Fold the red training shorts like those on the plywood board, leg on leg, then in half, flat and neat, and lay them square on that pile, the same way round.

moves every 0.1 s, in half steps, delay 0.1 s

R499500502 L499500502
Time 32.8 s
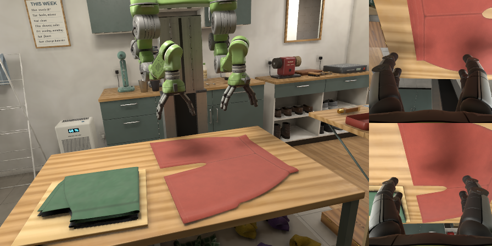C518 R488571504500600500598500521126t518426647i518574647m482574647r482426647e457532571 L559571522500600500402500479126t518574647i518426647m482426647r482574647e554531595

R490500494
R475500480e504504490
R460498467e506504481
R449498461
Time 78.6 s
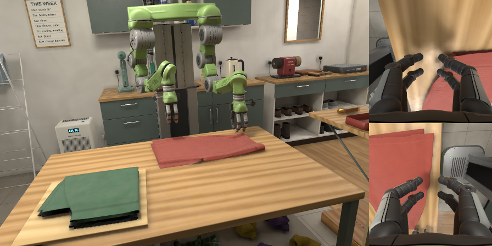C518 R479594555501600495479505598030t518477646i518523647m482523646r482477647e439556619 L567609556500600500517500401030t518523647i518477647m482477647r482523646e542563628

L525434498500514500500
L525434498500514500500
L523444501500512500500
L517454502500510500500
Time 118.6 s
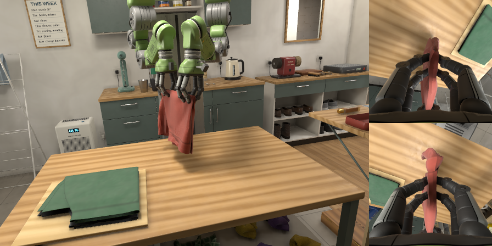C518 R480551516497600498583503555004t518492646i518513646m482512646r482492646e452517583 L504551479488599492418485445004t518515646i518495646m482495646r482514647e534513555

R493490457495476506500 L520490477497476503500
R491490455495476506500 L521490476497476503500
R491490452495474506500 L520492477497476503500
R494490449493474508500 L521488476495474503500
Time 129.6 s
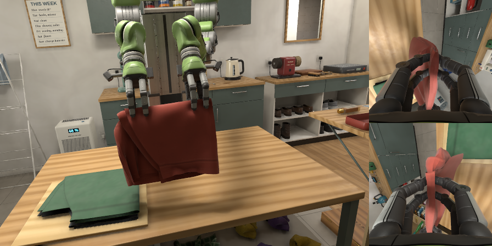C518 R467545417509585448487553584004t518492646i518512645m482512645r482492647e447516522 L510544424509585448514447416004t517515646i518495646m482495646r482514647e519511530

hold
hold
hold
hold
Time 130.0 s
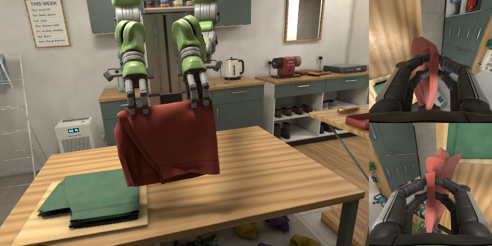C518 R467545417509585447487553584004t518492646i518512645m482512645r482492647e447516522 L510544424509585448514447416004t517515646i518495646m482495646r482514647e519511530

hold
hold
hold
hold
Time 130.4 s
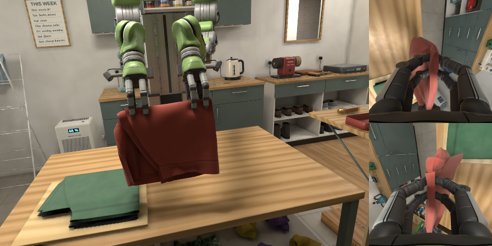C518 R467545417509585448487553584004t518492646i518512645m482512645r482492647e447516522 L510544424509585448514447416004t517515646i518495646m482495646r482514647e519511530

hold
hold
B497500500
B485500500
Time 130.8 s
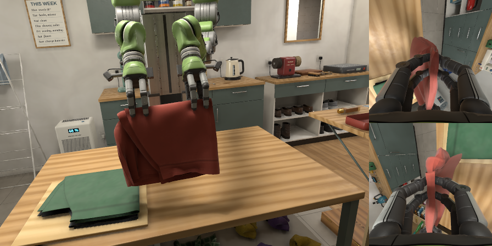C518 R467545417509585447487553584004t518492646i518512645m482512645r482492647e447516522 L510544424509585448514447416004t517515646i518495646m482495646r482514647e519511530

B469500500
B456500500
B451500500
B454500500
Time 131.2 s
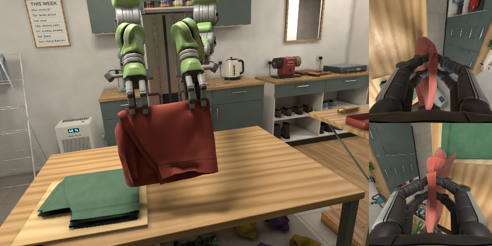C518 R465546426509585448486553584004t518492646i518512645m482512645r482492647e444516534 L508546433509585449514448416004t517515646i518495646m482495646r482514647e517512542

B464500500
B481500500
B496497500
B502490500
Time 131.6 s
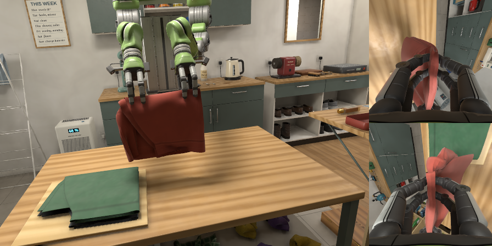C518 R460543447509584447487554583004t518492646i518512645m482512645r482492647e441516548 L503542454509584447513446417004t517515646i518495646m482495646r482514647e513511556

B502479500
B501469500
B500460500
B499453500
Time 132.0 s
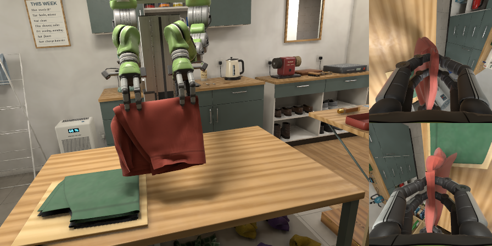C518 R456546439508585448486553584004t518492646i518512645m482512645r482492647e433516546 L499546446508585449514448416004t517515646i518495646m482495646r482514647e506511554

B499447500
B499444500
B500443500
B501445501
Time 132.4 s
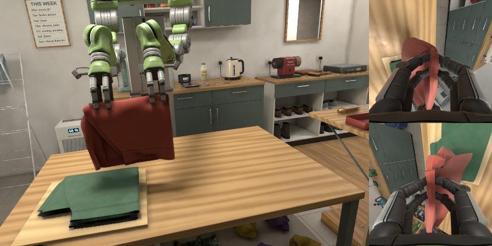C518 R431544438509584447487554583004t518492646i518512645m482512645r482492647e412516542 L474543445509585448513447416004t517515646i518495646m482495646r482514647e484511550

B501447501
B500451500
B499458500
B499466500
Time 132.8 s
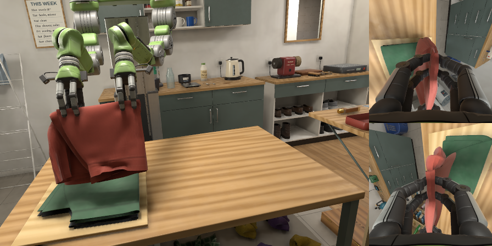C518 R409545431509585448486553584004t518492646i518512645m482512645r482492647e389516537 L452545438509585448514447416004t517515646i518495646m482495646r482514647e462511545

B500475500
B500485500
hold
hold
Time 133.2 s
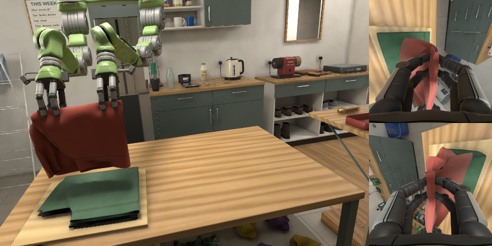C518 R397545429509585447487553583004t518492646i518512645m482512645r482492647e378516535 L440544437509585448514447416004t517515646i518495646m482495646r482514647e451512543

hold
hold
hold
hold
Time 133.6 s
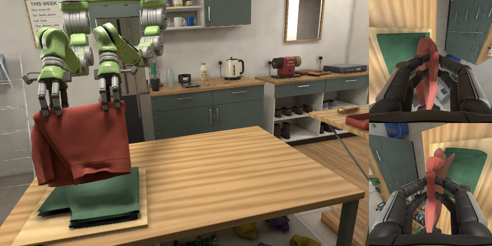C518 R399544429509585447486553583004t518492646i518512645m482512645r482492647e378516535 L442544437509585448514447416004t517515646i518495646m482495646r482514647e451511543

hold
hold
hold
hold
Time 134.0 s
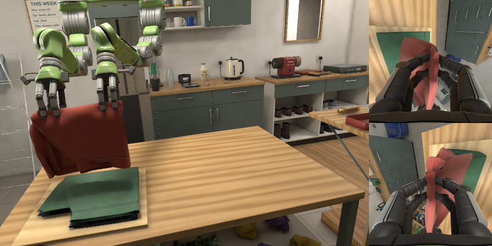C518 R398545429509585448486553584004t518492646i518512645m482512645r482492647e378516535 L441544436509585448514447416004t517515646i518495646m482495646r482514647e450511543

hold
hold
hold
hold
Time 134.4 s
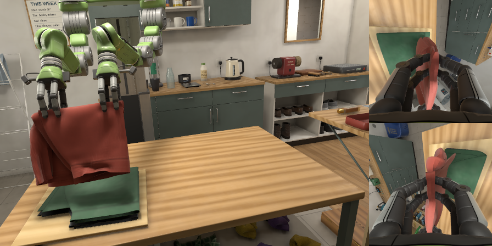C518 R398545429509585448486553584004t518492646i518512645m482512645r482492647e378516535 L441544436509585448514447416004t517515646i518495646m482495646r482514647e450511543

hold
hold
hold
hold
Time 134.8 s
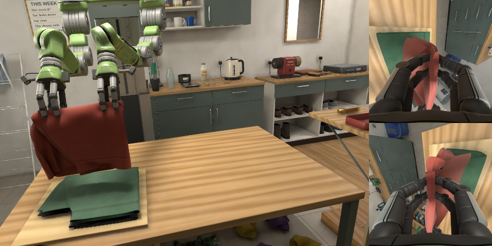C518 R398545429509585448486553584004t518492646i518512645m482512645r482492647e378516535 L441544436509585448514447416004t517515646i518495646m482495646r482514647e450511543

hold
hold
hold
hold
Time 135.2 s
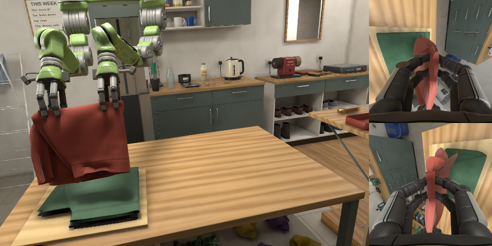C518 R398545429509585448486553584004t518492646i518512645m482512645r482492647e378516535 L441544436509585448514447416004t517515646i518495646m482495646r482514647e450511543

hold
hold
hold
hold
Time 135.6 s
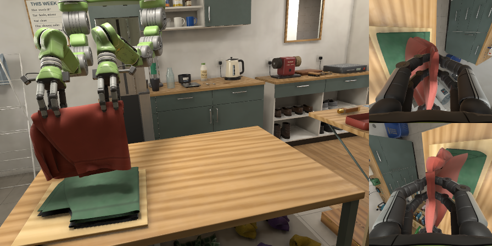C518 R398545429509585448486553584004t518492646i518512645m482512645r482492647e378516535 L441544436509585448514447416004t517515646i518495646m482495646r482514647e450511543

hold
hold
hold
hold
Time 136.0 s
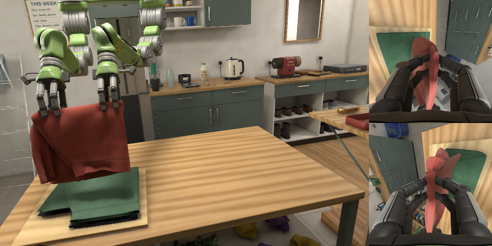C518 R398545429509585448486553584004t518492646i518512645m482512645r482492647e378516535 L441544436509585448514447416004t517515646i518495646m482495646r482514647e450511543

hold
hold
hold
hold
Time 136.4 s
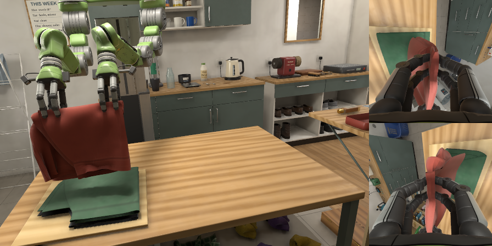C518 R398545429509585448486553584004t518492646i518512645m482512645r482492647e378516535 L441544436509585448514447416004t517515646i518495646m482495646r482514647e450511543

hold
hold
hold
hold
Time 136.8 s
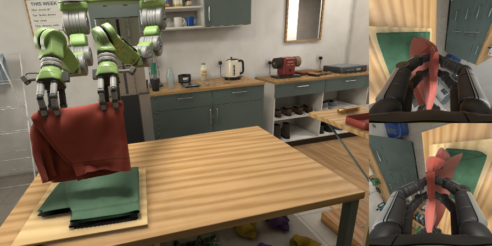C518 R398545429509585448486553584004t518492646i518512645m482512645r482492647e378516535 L441544436509585448514447416004t517515646i518495646m482495646r482514647e450511543

hold
hold
hold
hold
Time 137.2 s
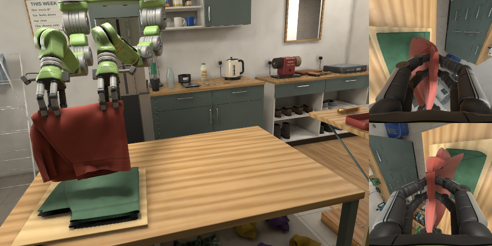C518 R398545429509585448486553584004t518492646i518512645m482512645r482492647e378516535 L441544436509585448514447416004t517515646i518495646m482495646r482514647e450511543

hold
hold
hold
hold
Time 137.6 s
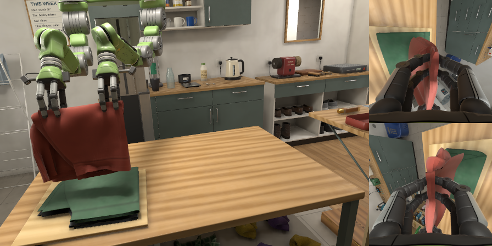C518 R398545429509585448486553584004t518492646i518512645m482512645r482492647e378516535 L441544436509585448514447416004t517515646i518495646m482495646r482514647e450511543

hold
hold
hold
hold
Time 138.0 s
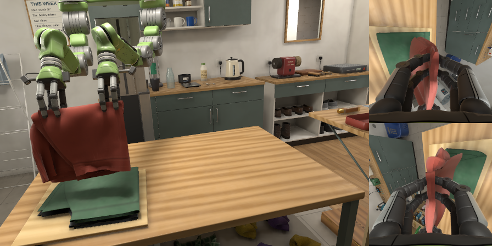C518 R398545429509585448486553584004t518492646i518512645m482512645r482492647e378516535 L441544436509585448514447416004t517515646i518495646m482495646r482514647e450511543

hold
hold
hold
hold
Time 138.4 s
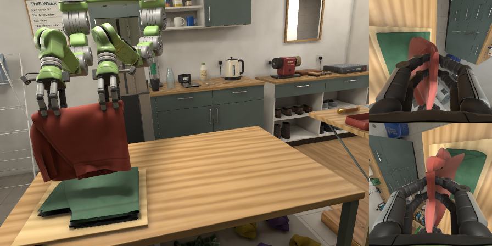C518 R398545429509585448486553584004t518492646i518512645m482512645r482492647e378516535 L441544436509585448514447416004t517515646i518495646m482495646r482514647e450511543

hold
hold
hold
hold
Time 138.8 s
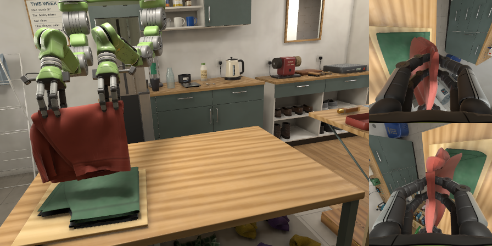C518 R398545429509585448486553584004t518492646i518512645m482512645r482492647e378516535 L441544436509585448514447416004t517515646i518495646m482495646r482514647e450511543

hold
hold
hold
hold
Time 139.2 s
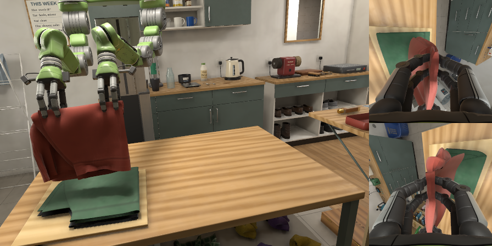C518 R398545429509585448486553584004t518492646i518512645m482512645r482492647e378516535 L441544436509585448514447416004t517515646i518495646m482495646r482514647e450511543

R505498504 L503498505 B500499500
R509498505 L508498507 B500497500
R512496505 L513496506 B500494500
R515496508 L516496506 B500492500
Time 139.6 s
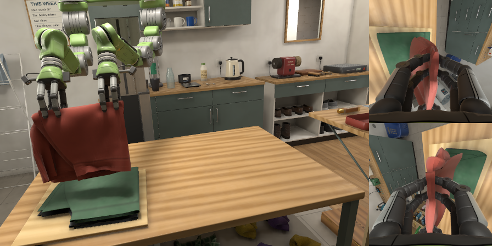C518 R399545429509585447486553584004t518492646i518512645m482512645r482492647e377516534 L442544437509585448514447416004t517515646i518495646m482495646r482514647e450512543

R517498507 L519496506 B500490500
R520498507 L520496507 B500488500
R525496508 L526496510 B500486500
R529498509 L529498509 B500485500
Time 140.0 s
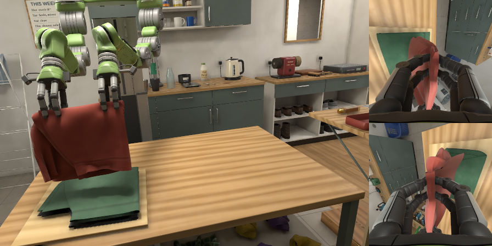C518 R399545429509585447486553583004t518492646i518512645m482512645r482492647e375516534 L441544437509585448514447416004t517515646i518495646m482495646r482514647e448513543

R529498509 L530498508 B500485500
R530498511 L532498509 B500485500
R530498511 L533496511 B500485500
R529496509 L530496511 B500485500
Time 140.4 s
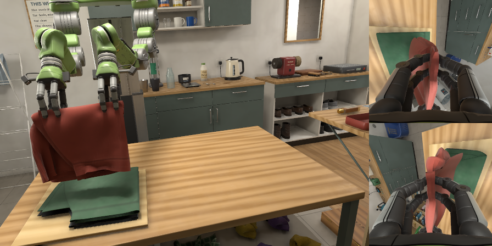C518 R398545429509585448486553584004t518492646i518512645m482512645r482492647e372516533 L441544436509585448514447416004t517515646i518495646m482495646r482514647e445515543

R527496508 L526498510 B500486500
R525498508 L525498508 B500488500
R520498507 L520496507 B500490500
R517496507 L517498507 B500492500
